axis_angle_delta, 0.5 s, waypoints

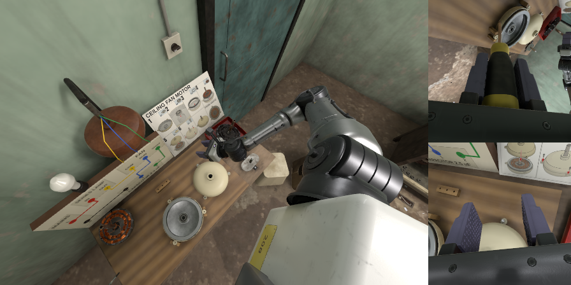R 391 -271 1002, 81 20 -55, 18 -98 -10, 50. L 374 382 1064, 9 -70 -71, 24 -67 70, 29. Base. Camera 193 -52 1674, 23 -37 -90, -85 -53 0

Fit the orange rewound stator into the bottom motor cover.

right position: 6.0 19.1 0.5; rotation: -0.29 -0.02 0.96 17.8; gripper: 5.3
left position: 0.0 0.0 0.0; rotation: -0.94 -0.33 0.09 0.1; gripper: 0.0
base: 0.0 0.0 0.0
